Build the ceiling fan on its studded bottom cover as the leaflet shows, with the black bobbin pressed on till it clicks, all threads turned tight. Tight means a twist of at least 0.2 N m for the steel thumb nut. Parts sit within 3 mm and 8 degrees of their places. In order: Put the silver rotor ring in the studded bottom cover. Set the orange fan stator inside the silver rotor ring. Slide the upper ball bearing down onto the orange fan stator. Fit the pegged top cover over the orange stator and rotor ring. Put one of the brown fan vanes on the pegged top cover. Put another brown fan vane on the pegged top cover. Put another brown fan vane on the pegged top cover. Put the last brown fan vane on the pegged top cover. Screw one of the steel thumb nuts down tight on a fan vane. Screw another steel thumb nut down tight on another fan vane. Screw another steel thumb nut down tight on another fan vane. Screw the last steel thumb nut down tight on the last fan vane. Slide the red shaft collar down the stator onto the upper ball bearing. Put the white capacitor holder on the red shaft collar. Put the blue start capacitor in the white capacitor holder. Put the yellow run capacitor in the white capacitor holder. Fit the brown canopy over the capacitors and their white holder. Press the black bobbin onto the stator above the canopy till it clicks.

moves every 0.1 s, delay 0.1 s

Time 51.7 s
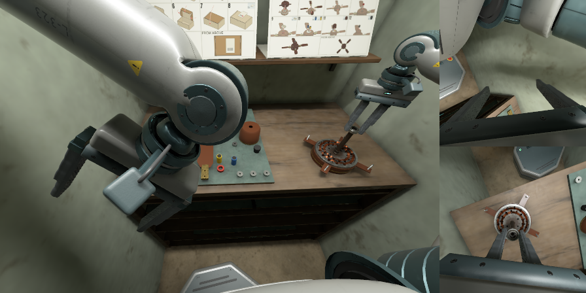C547 R623603360501600501410500543034e656554284 L450573277430570489429432517128e423489304

hold
R500504499
R500500499500500500512
R500499499
hold
R499496498
R498495497
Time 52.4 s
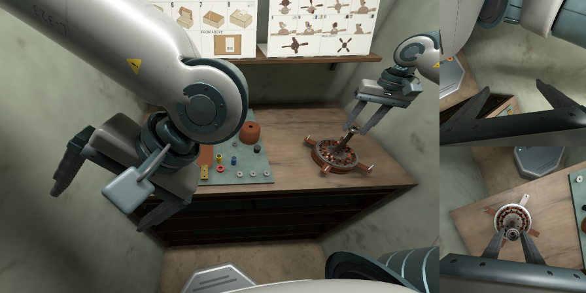C547 R623604360500600501410500543046e656554283 L450573277430570489429432517128e423489303

R498492498
R499489499
R499486499499500500500
R499486499
hold
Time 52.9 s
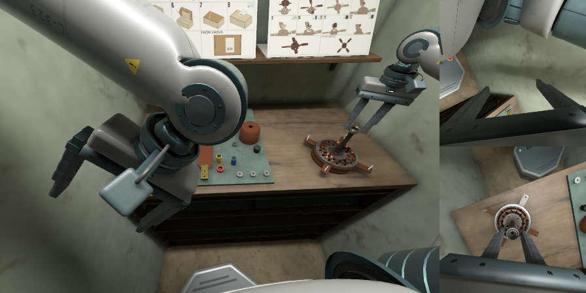C547 R623601360500600501410500543046e656554284 L449573276430570489429432517128e423489303

R499494499
hold
R499498499500500500474
hold
hold
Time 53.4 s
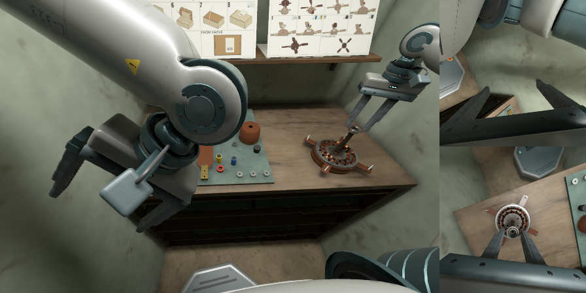C547 R623598360500600500410500543034e655554285 L449573276430570489429432517128e423489303

hold
R499500498
R499505498
R500511498
R500516499
R499520499
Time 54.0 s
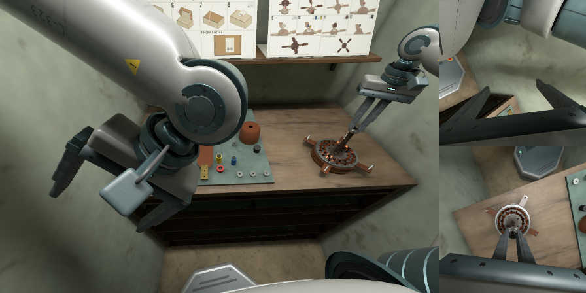C547 R623600360500600500410500543020e656554284 L449573276430570489429432517128e423489303

R499530499
R500541499
R501548499
R500550499
R499550498
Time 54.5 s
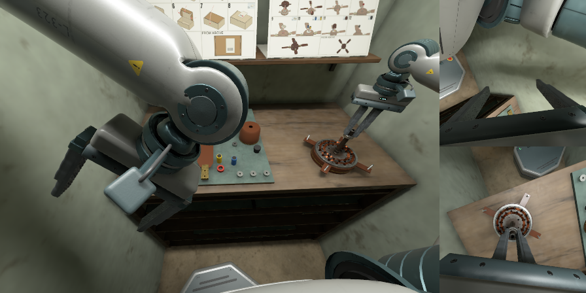C547 R623609361501600501410500543020e657555284 L450573277430570489429432517128e424489304

R499549498
R499545498
R499540498
R499533499
R499528499
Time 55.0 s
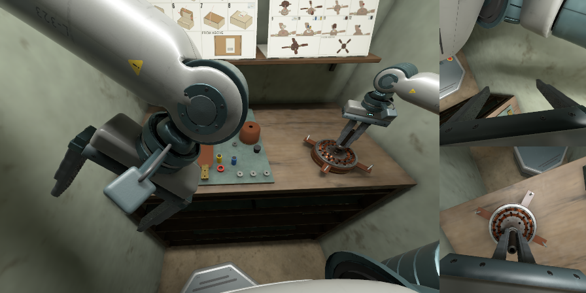C547 R623622361501600501410501543020e657558283 L450573277430570489429432517128e423489304

R499524499
R499522498
hold
R499515498
hold
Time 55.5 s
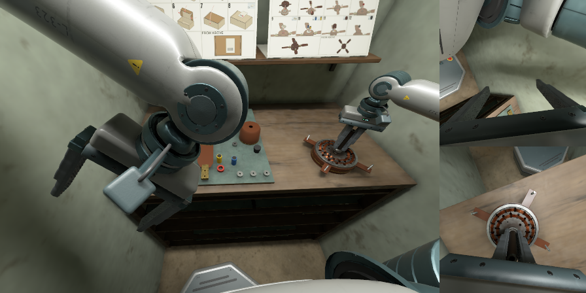C547 R623626361501600501410500543020e657558283 L450573277430570489429432517128e424489304

hold
R499507499
R499499499499500501526
R499489499
R499477499
R499454498501500500500e500489501 Le500500501
R498438497
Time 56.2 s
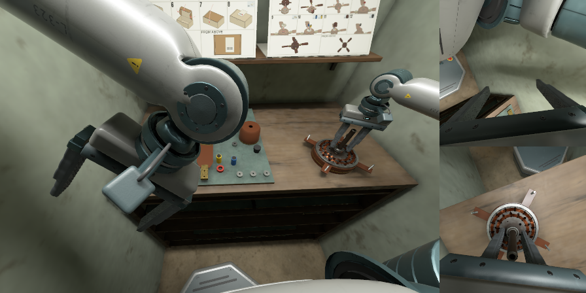C547 R623625360500600500410500543046e656558281 L450573277430570489429432517128e422489303

R498426498
R496421500
R485421503500498500500
R471426507501497499500
R451442512502494498500
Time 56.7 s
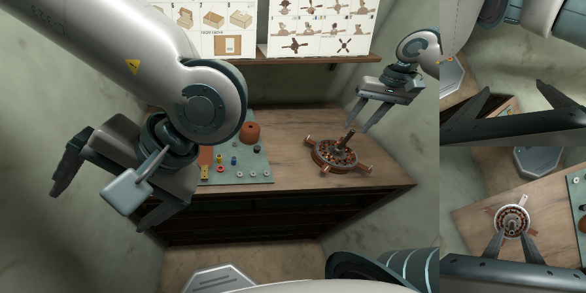C547 R622598360500600501410500543046e655553285 L449573276430570489429432517128e423489303

R435459516503492498514
R424478519504491498500e471485548
R419492520504490498500e468486548
R417501520505490499500e466489547
R417506520505490499500e463492547
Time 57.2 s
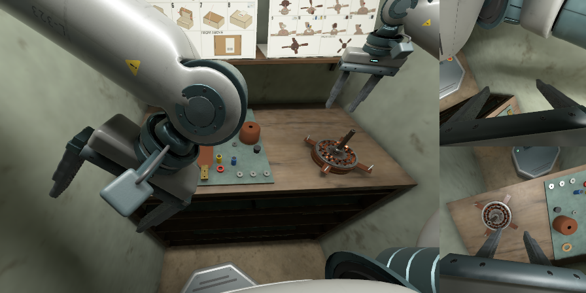C547 R599582367502600505406501534060e646547302 L449573276430570489429432517128e423489303

R417509520505491499500e460495547
R417512521505491499500e456496547
R416514521505491500500
R416515520505490500500
R417515520505490500500
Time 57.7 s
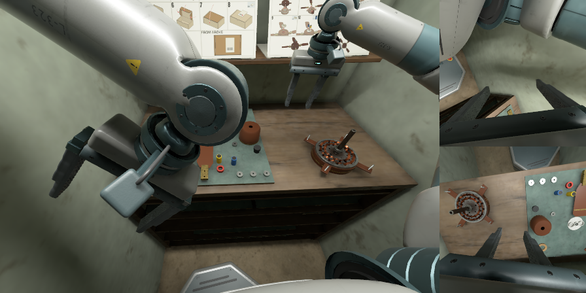C547 R566586376503599511402501522060e630544321 L450573276430570489429432517128e423489303

R417515520505490500500
R418516521506490500500
R417517521506490500500
R417517521506490500500e437503532
R417517521505491500500
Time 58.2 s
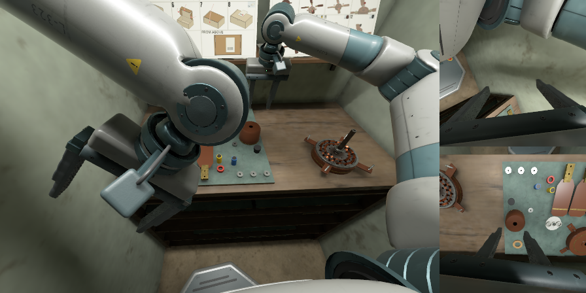C547 R534592385502598518400501508060e608545337 L450573276430570489429432517128e424489303

R418517522505491501500
R418518522506490501500
R419518522506490501500
R418518522506490501500
R418518523506491501500
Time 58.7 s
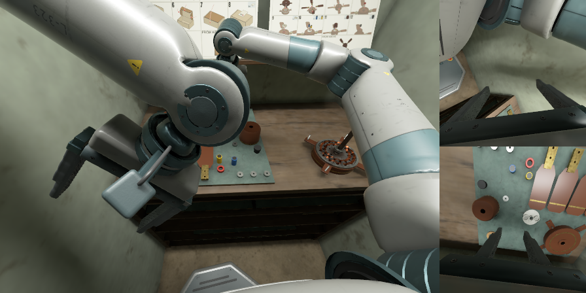C547 R502600394499597524400500495060e582547348 L450573276430570489429432517128e424489303

R418519523506490501500
R419520524506490501500
R419520524506490501500
R420522524506491502500
R422523524506491502500
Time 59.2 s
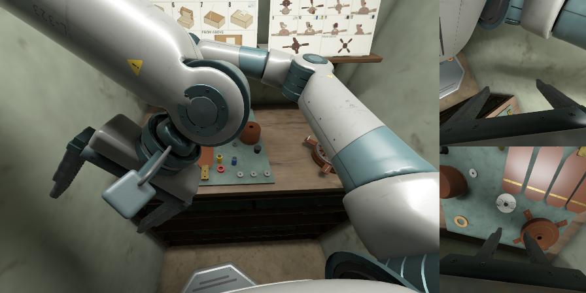C547 R471608403495595530402500482060e552551351 L450573276430570489429432517128e424489303

R428525524506491502500
R436525522505492502500
R452524517
R469520512503497501500
R485514507
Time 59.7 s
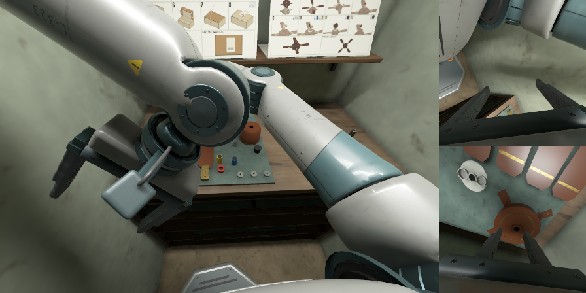C547 R443618412490593534404500471060e523556346 L450573276430570489429432517128e425489303

R495507503
hold
hold
hold
hold
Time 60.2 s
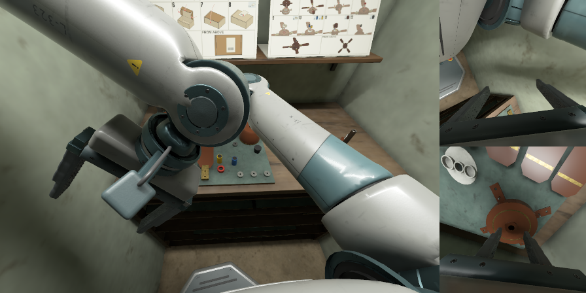C547 R439622414489593536405500470060e518559344 L450573276430570489429432517128e424489303

hold
hold
R503499499
hold
R503499499
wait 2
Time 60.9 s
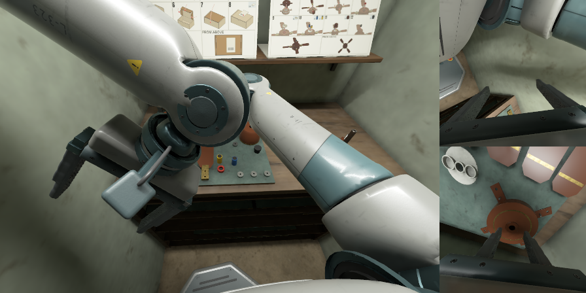C547 R439622415489593536405500470060e518559344 L450573276430570489429432517128e424489303

hold
R500503503
R499507508
R499515512
R498521512
R499522508
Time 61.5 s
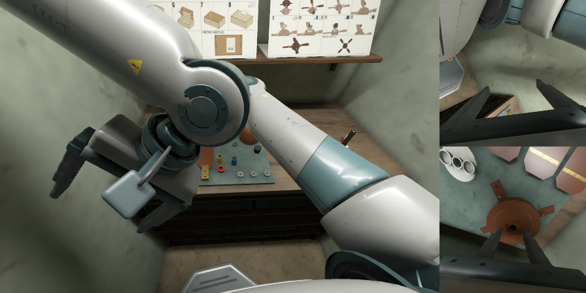C547 R439625417489593536405500470060e516560343 L450573276430570489429432517128e424489303

R500519504
R500511501
hold
hold
hold
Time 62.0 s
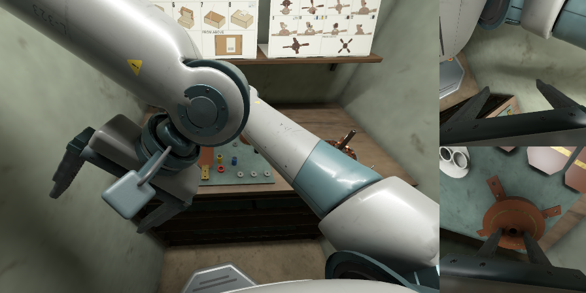C547 R438631419489593536405500470060e512564341 L450573276430570489429432517128e424489303

R501499499500500500460
R501499499500500500460
R501499499500500500460
R501499499500500500490
R501497499500500500490
R501493499500500500490
R501489499
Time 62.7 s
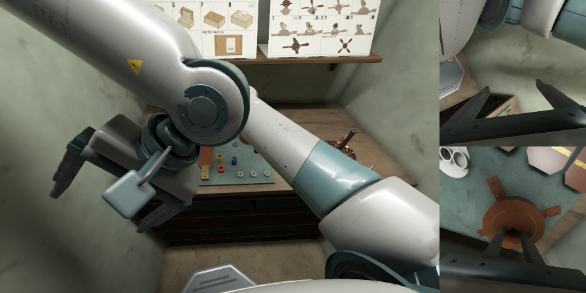C547 R438631419489593536405500470044e511564341 L450573276430570489429432517128e424489303

R501485498
R501485497
R502489497
R502492498
R502494498
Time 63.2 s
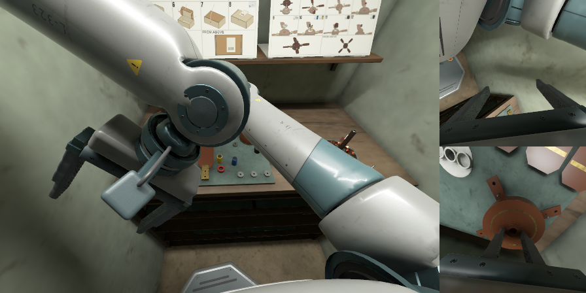C547 R438628419489593535405500470044e512562341 L450573276430570489429432517128e425489302

hold
hold
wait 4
R501497497
hold
hold
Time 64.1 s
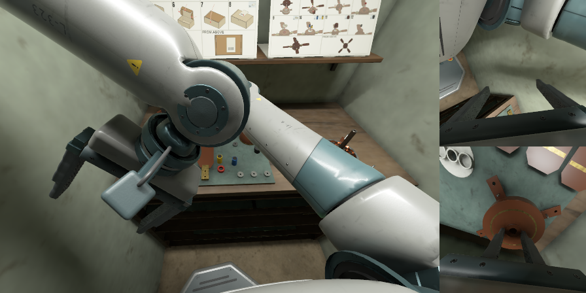C547 R438627419489593535405500470044e512562341 L450573276430570489429432517128e425489302

hold
R505488496
R511478494
R524466489
R537459483
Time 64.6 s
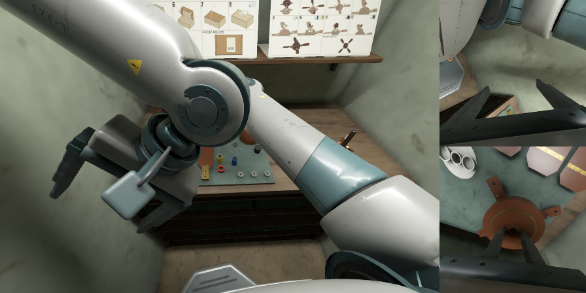C547 R440624418489593536405500470044e515560342 L450573276430570489429432517128e425489302

R552457477
R563456474
R570460472
R573463472500501500500
R575467472e583489503
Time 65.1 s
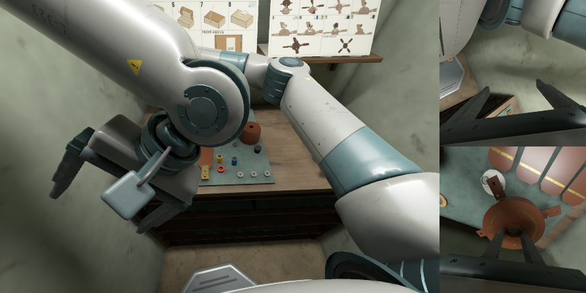C547 R460609410489592536405500470044e542551350 L450573276430570489429432517128e424489302

R576469472e581491498
R577472473e578493494
R578474474e578492489
R579475475e575491485
R580477475
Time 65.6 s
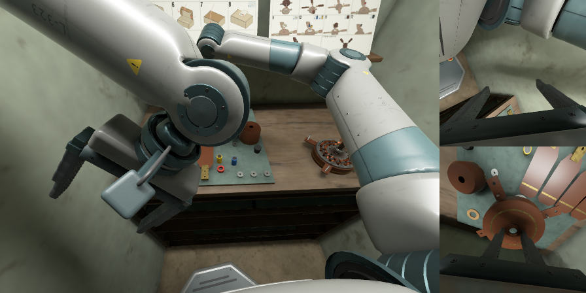C547 R490598400489592537404500471044e574547349 L450573276430570489429432517128e424489302

R580479475
R579479476
R580481476
R580482477
R580484477
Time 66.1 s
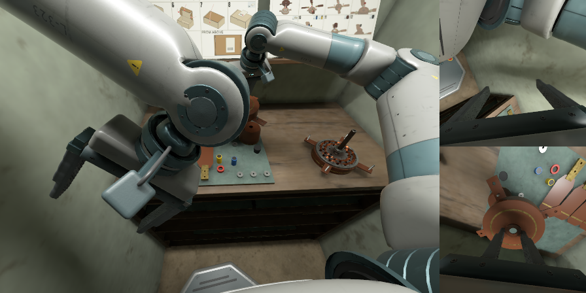C547 R521591391489592537404500471044e604545339 L450573276430570489429432517128e424489303

R580484478
R581485478
R581486479500501500500e560503448
R582487479e556503445
R581488479
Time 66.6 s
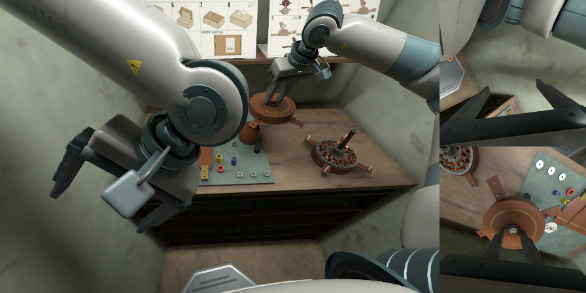C547 R552586383489592536404500471044e629546321 L450573276430570489429432517128e423489303

R581489480
R581490480
R581492481
R581494481
R581496481500501499500
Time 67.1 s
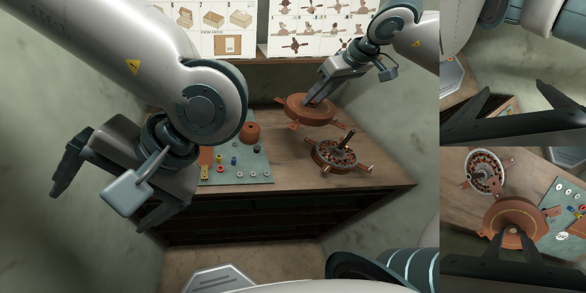C547 R584583376489593536404500471044e648549298 L450573276430570489429432517128e423489303

R581498482
R576503483
R567508485
R550512488
R532513492
